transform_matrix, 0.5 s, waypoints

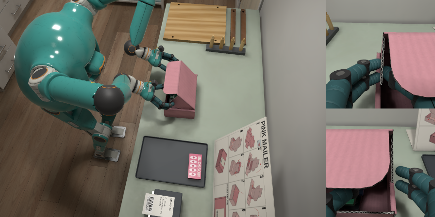R 517 -104 124, 87 6 -50, 9 -100 3, 43, tips 0 -30 146, 12 30 147, -12 30 146. L 522 81 132, 89 1 -45, 0 -100 -4, 0, tips 0 8 144, 12 -5 146, -12 -5 146. Base. Camera 608 -721 1095, -10 50 -86, 99 15 -3
right matrix: 0.491 0.087 0.867 0.517 0.070 -0.996 0.060 -0.104 0.868 0.031 -0.495 0.124; gripper: 0.043; thumb: 0.000 -0.030 0.146; index: 0.012 0.030 0.147; middle: -0.012 0.030 0.146
left matrix: 0.454 -0.003 0.891 0.522 -0.034 -0.999 0.014 0.081 0.890 -0.036 -0.454 0.132; gripper: 0.000; thumb: 0.000 0.008 0.144; index: 0.012 -0.005 0.146; middle: -0.012 -0.005 0.146
base: 0.000 0.000 0.000

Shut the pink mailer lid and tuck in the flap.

right matrix: 0.756 0.262 0.600 0.494 0.259 -0.961 0.094 -0.168 0.601 0.085 -0.795 0.152
left matrix: 0.452 -0.003 0.892 0.522 -0.033 -0.999 0.014 0.080 0.891 -0.036 -0.452 0.132; thumb: 0.000 -0.016 0.130; index: 0.012 0.017 0.134; middle: -0.012 0.013 0.137
